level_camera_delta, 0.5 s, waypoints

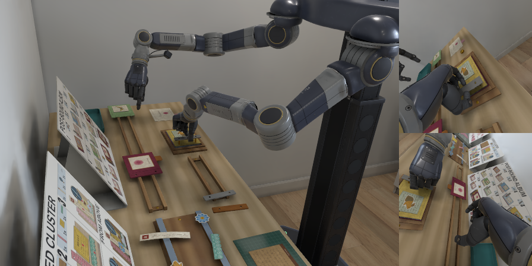R -202 497 1251, -5 100 -1, -2 -1 -100, 46, tips 15 6 124, 15 88 125, 6 44 74, -10 40 66, -21 39 59. L -21 600 1165, -7 100 2, 34 4 -94, 7, tips 17 -31 107, 18 -61 108, 6 -44 67, -10 -42 60, -21 -41 54. Base. Camera 639, 2 44 90, 100 -4 0

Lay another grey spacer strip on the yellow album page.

R500500500500500500501t500500500i500500500m500500500r500500499l500500499 L499506501500500500496t500498499i500503499m500500500r500500499l500500500 B500500500
